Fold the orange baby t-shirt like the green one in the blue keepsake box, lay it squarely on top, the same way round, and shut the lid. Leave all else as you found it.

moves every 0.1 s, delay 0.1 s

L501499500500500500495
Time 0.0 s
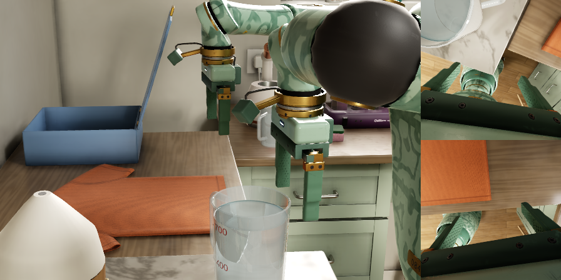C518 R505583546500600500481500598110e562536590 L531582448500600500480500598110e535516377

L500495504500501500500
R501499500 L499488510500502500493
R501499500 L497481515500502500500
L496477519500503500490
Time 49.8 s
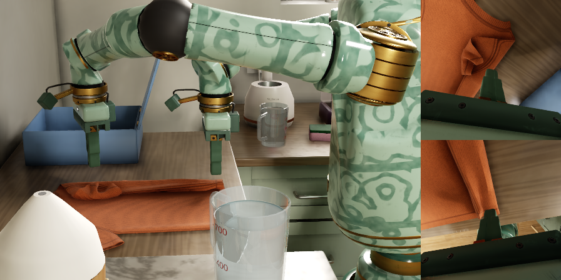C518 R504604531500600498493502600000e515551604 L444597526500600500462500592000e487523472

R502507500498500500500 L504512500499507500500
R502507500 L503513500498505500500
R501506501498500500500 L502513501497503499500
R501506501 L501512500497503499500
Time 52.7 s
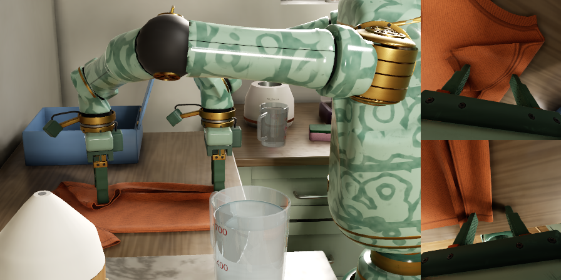C518 R505610526500600496493504600052e516556600 L448609518500600498476502597076e487528465

R500500498 L501501494
L501501494500500500508
L502501494
L502501495500499500509
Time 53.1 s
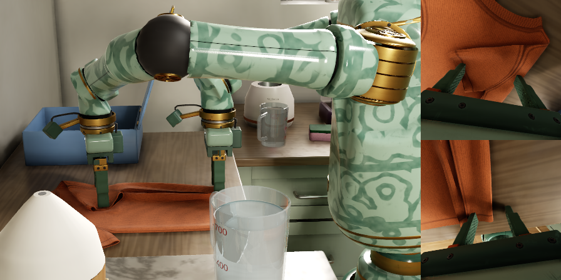C518 R505610525500600496493504600052e516556599 L448609516500600498477502597093e487528462

L502501495
L501501495499500500508
L501501494
L502501494
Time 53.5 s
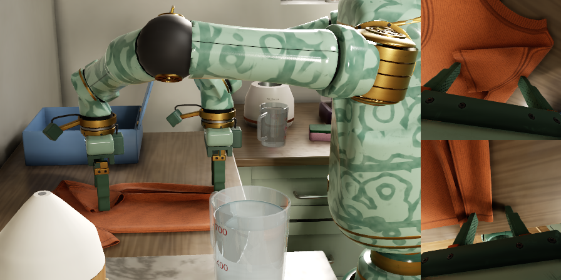C518 R505610525500600496493504600052e516556599 L449609514500600498476501597110e488528460

hold
hold
hold
hold
R500499499503500500500e499500495
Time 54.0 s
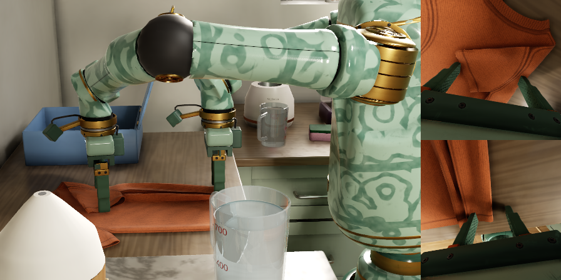C518 R505610525500600496493504600052e516556599 L449609513500600498476501597110e488528459

R500499500504500500500
R501499501505500501500
R501500501505500501500
hold
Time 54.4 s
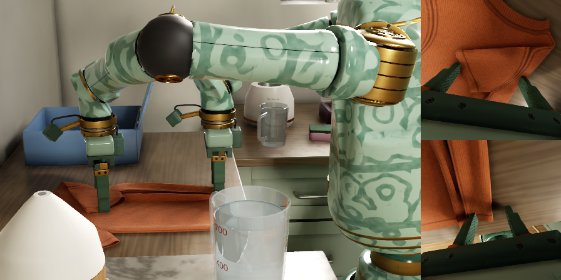C518 R505609525500600500493500600052e515554597 L449609513500600498476501597110e488528459

R500500501
R500500503501500500500
R500500504
R500501505
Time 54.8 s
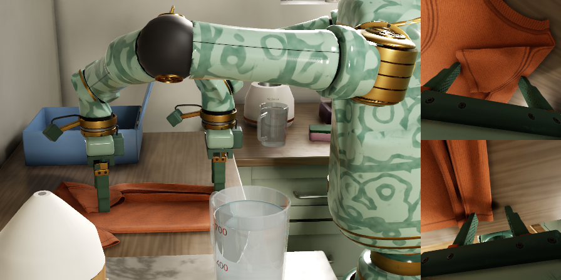C518 R505609526499600504493496600052e515553596 L449609513500600498476502597110e488528459

R500501506
R500500507
R500500508
R500501508
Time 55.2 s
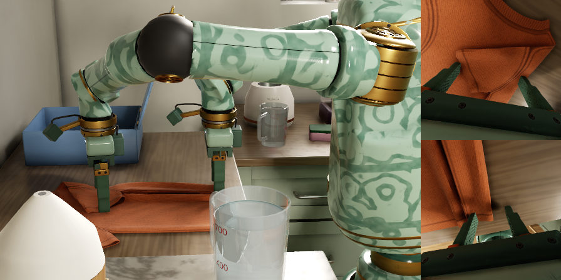C518 R505609528499600504493496600052e515553598 L449609513500600498476501597110e488528459

R500501509
R500500509
R500500509
R500500508
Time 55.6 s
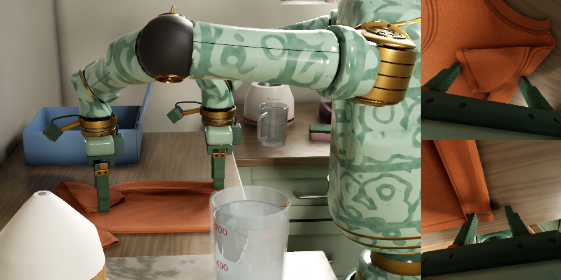C518 R505609532499600504493496600053e515553602 L449609513500600498476501597110e488528459

R500500506
R500501504
hold
hold
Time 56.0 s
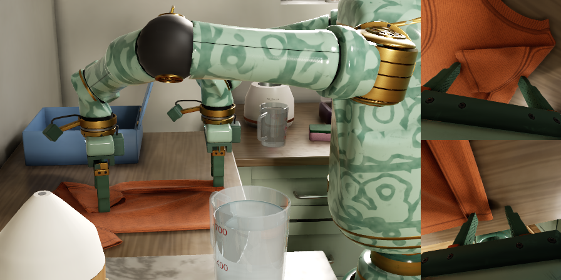C518 R505609535499600504493496600053e516553604 L449609513500600498476501597110e488528459

hold
hold
R501495500499501500500 L501496499500499499497
R501491500498502500500 L501492499501499500495
R500489499498502500500 L501489500
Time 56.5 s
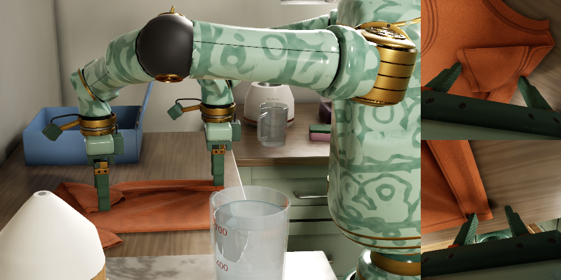C518 R505608535499600503494497600052e516552605 L449608512500600499476501597105e488528458

R500489499499503500497 L501488500500499500490
R501490500499503500500 L500488500500499500493
R501490500498504500495e500497502 L500489500501499500483
R501490498499506500500 L502488500501498500500
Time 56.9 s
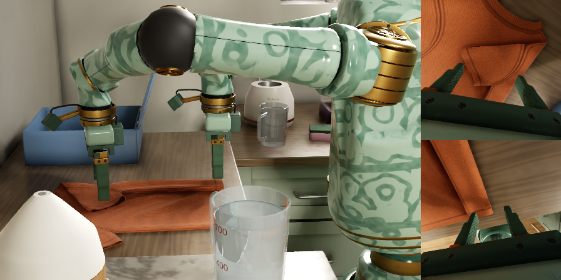C518 R505604535499600501499499600044e515549606 L449603513500600500475500597097e489525457

R501491496500508500495 L502488499500498500474
R501491495500508500500 L502489498499498500500
R501491494500508500495 L503489498500498500479
R501492492500508500500 L504489498500498500500
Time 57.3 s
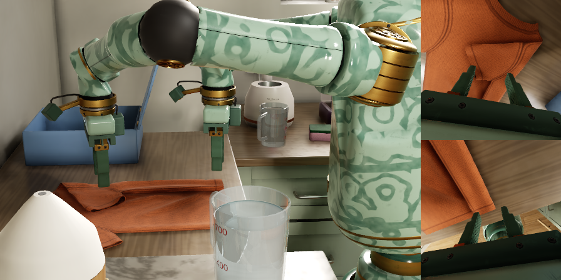C518 R505600533499600500510500599034e515546605 L450598512500600500472500596042e490522456

R501493491500508500500 L504489498500498500500
R501495495 L502493499
hold
hold
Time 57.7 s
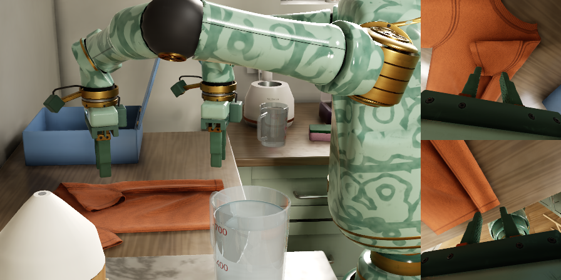C518 R505597530500600500519500598034e514542603 L451595512499600500469500595036e491520455

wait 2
B500500501
B500500503
B500500505
B501500506
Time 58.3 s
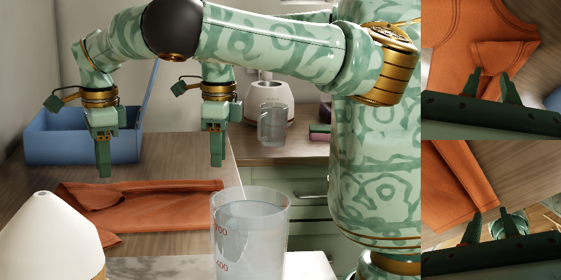C518 R505597530500600500518500598034e514542602 L451595511500600500469500595036e491520454

B501500508
B501500510
B501501511
B501501513
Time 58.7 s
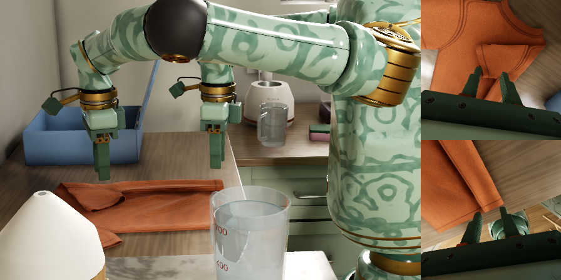C518 R505597528500600500516500599034e512542600 L451595508500600500467500594036e492520452

B501500514
B501500515
L501499500 B501500516
B501501517
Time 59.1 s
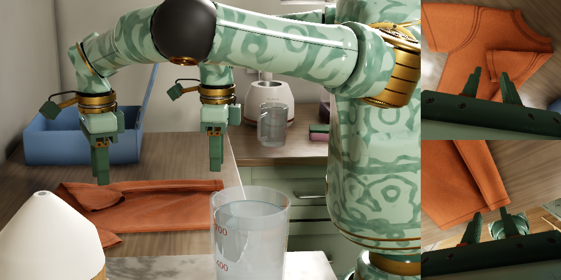C518 R504597524500600500512500599034e508542596 L452595501500600500463500593036e495520447

B501501517
B501500517
B501500517
B501501517
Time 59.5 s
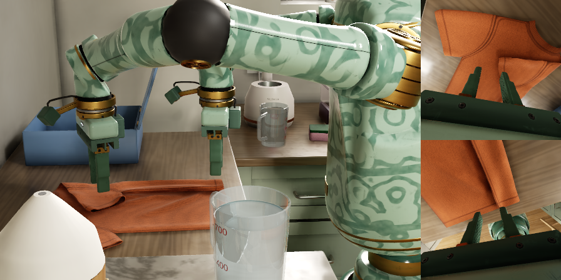C518 R504597518500600500507500600034e504542591 L453595493500600500458500591036e499520442

B501501517
B501500516
B501500515
B501500514
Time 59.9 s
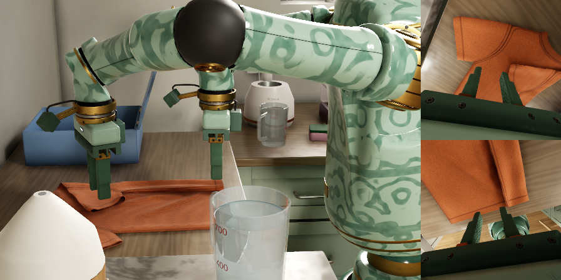C518 R504597513500600500502500600034e501542586 L454595485500600500454500589036e503520436

B501500512
B501501511
B501501509
B500500507
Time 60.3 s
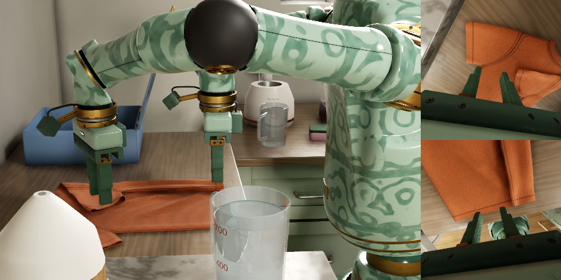C518 R505597510500600500498500600034e498542582 L456595480500600500450500587036e506520433

B500500506
B501500504
hold
B500500501
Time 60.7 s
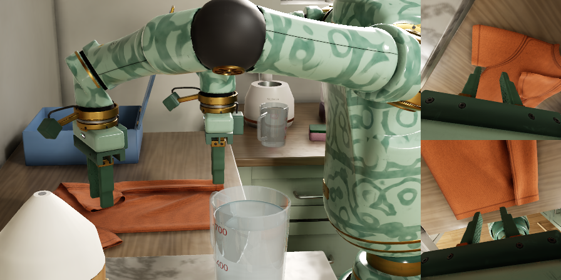C518 R505597508499600500496500600034e497542580 L456595477500600500449500586036e508520431

B500500502
B500500503
B500500504
B500500506
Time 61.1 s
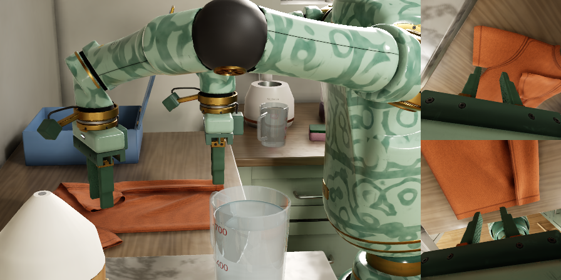C518 R505597507500600500495500600034e496542580 L457595477500600500448500585036e508520430

B500500507
B501500507
B501500508
B500500508
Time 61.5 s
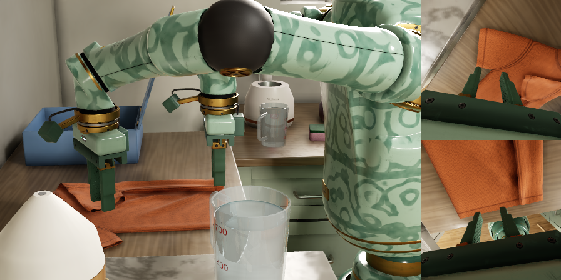C518 R505597506500600500494500600034e495542578 L457595474500600500447500585036e510520429

B500500508
B501501508
B501501507
B500500505
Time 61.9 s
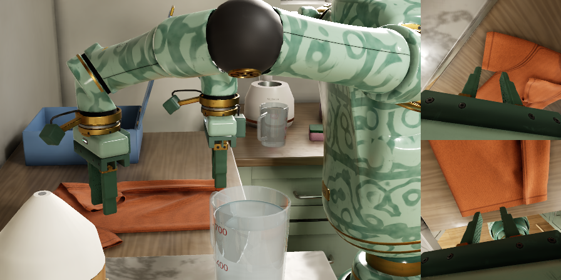C518 R505597503499600500491500600034e494542575 L459595470500600500444500583036e512520426

B500500504
B500500503
hold
hold
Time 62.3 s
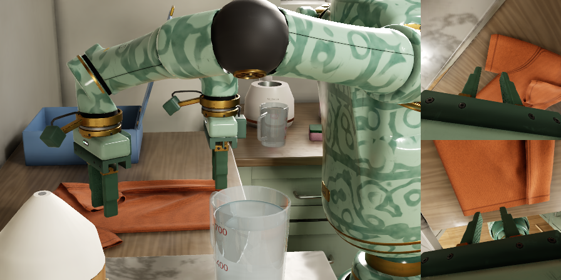C518 R506597502500600500490500599034e493542574 L459595468500600500443500582036e514520425

hold
R501500496 L500501500
R502501490 L498504499
R502502487 L497506498501499500500
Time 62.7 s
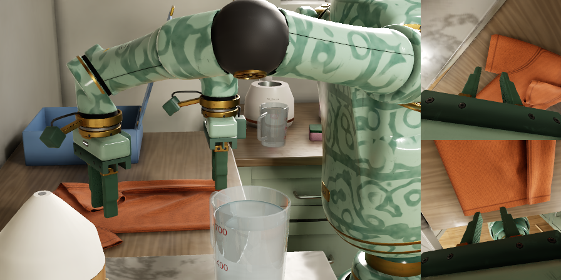C518 R506597501500600500490500599034e493542573 L459595468500600500443500582036e514520425

R502503486501501500500 L497506498501499501500
R502504486 L497506498
R502505486 L497508498501500501500
R502505487500500500500 L496509498
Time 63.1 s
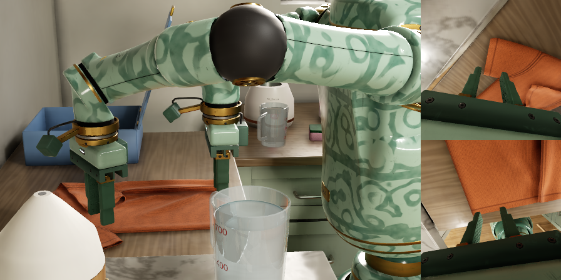C518 R506599495500600501490499600034e495543566 L458598467499600501442499582036e513522425

R502506488 L495508498501499501497
R502507490500501500500 L496507498
R502507492 L497508498501499501500
R501507494500500500500 L496507498
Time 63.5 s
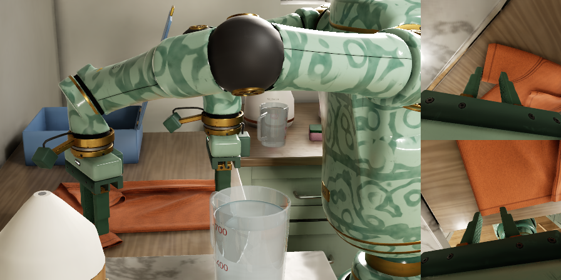C518 R507602490500600502491498600034e496544561 L456602466498600502442497581033e512525425

R501507496 L496506498
R501507497 L497506499501500500500
R501506498 L498504499
L500502499
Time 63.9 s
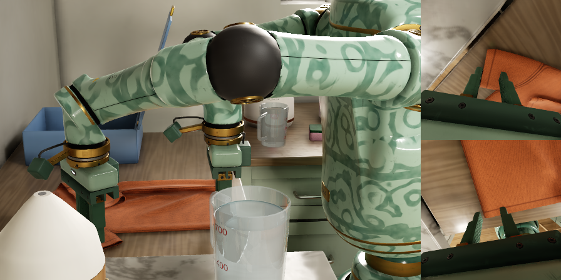C518 R507605488500600502491498600034e497547559 L454605465498600503441496581033e512528425

L501500500500499501500
hold
L500499500
hold
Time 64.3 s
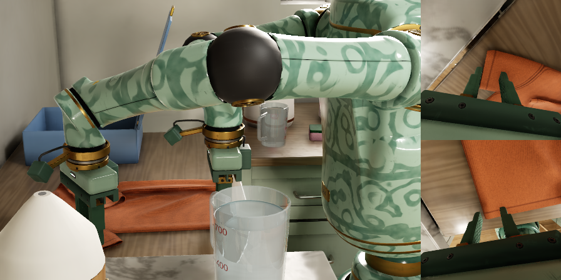C518 R507606488500600502491498600034e498547559 L454606465497600504441495580033e512528425

R501501500e501505500 L501501501
R501502499 L501502500
R501504499 L501503500
R501505500 L500504500
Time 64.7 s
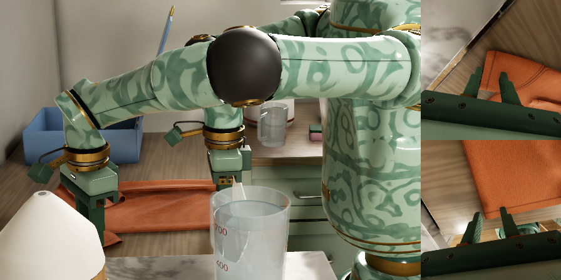C518 R507607487500600502491498600034e498549559 L454607465497600504441495580033e512528425

R501505500 L500504500
R501505500 L501504500
R502504499 L501504500
R502504499 L501504500
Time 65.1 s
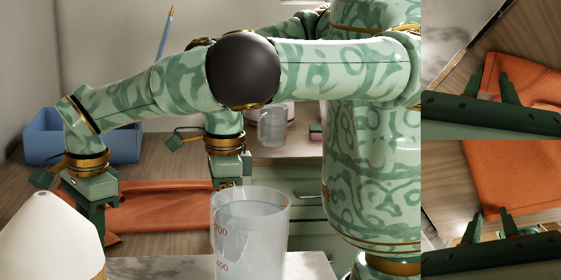C518 R508609487500600502491498600034e498550558 L454609465497600504441495580033e512529425

R501504499 L500503500
R501503500 L500502500
L501502500
hold
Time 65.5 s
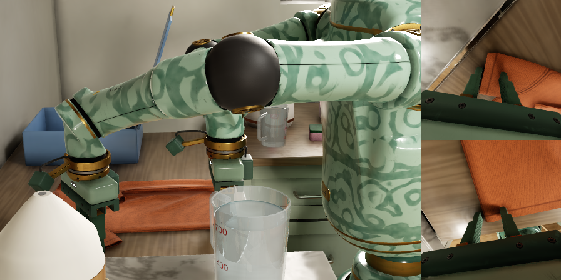C518 R508610487500600502491498600034e499551558 L454610465497600504441495580033e512530425

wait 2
R501501501500500500495 L500502501500500500496
R501501501500500500490 L500502501500500500492
R500501502 L499502502
R500501502500500500495 L499501501500500499494
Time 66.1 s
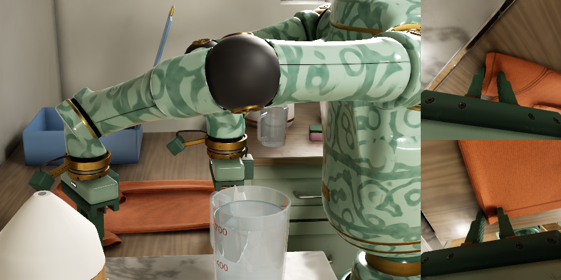C518 R508610487500600502491498600024e499551558 L454610465497600504441495580025e511530425

R500501502 L499501502
R500501502500500500496 L500502502500500500497
R500501503 L500502502
R500502502499500500496 L500502502500500500495
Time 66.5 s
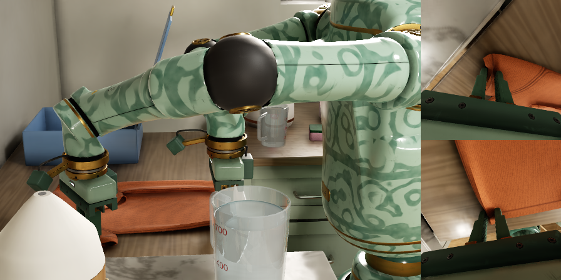C518 R508610488500600502491498600015e498551559 L453610466497600504441495580016e511530426

R500501502
R500501502500500500497 L500502502500500499497
R500502503 L499502502
R500502503500500500497 L499502502500500500497
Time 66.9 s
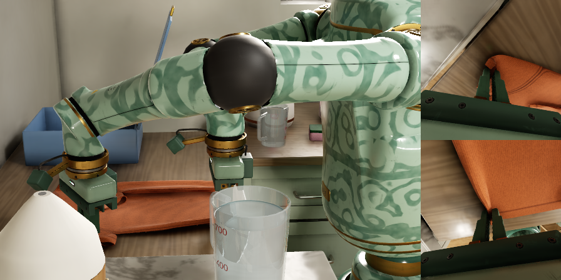C518 R508610489499600501491499600007e498551560 L453610467497600504441495580006e511531427

hold
R500502502 L500502502
R500502503 L499502502
R499502503 L499502502
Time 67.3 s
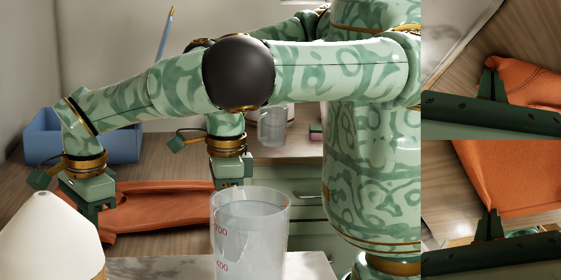C518 R508610489499600501491499600004e498551560 L452610467497600504441495580004e510531427

R499502503500500500490
hold
R500502501
hold
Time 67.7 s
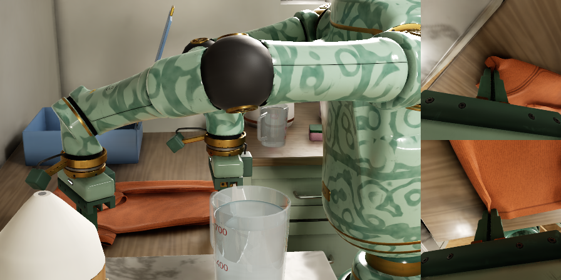C518 R508610490499600501491499600003e497551561 L452610468497600504441495580004e510531428

L500501501499501500500
R500500501 L500498501498502500500
R500499501498500499500 L501494502498503500500
R501498501497500499500 L501490503498504500500
R501497501497500500500 L501488503497505500500
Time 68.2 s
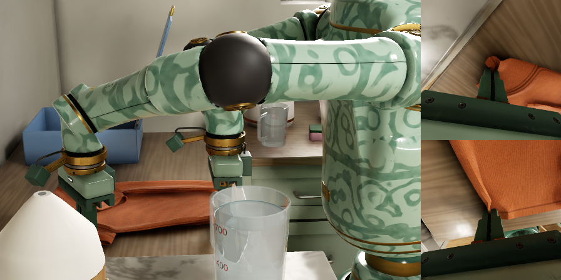C518 R508610490500600500491500600003e497551562 L452609468497600502443496582004e510530428

R500496501496500500500 L500487504496505500500
R501496501496500500500 L500487505496506501500
R501496502496500500500 L501487506496506501500
R500496502495500500500 L501486507495507500500
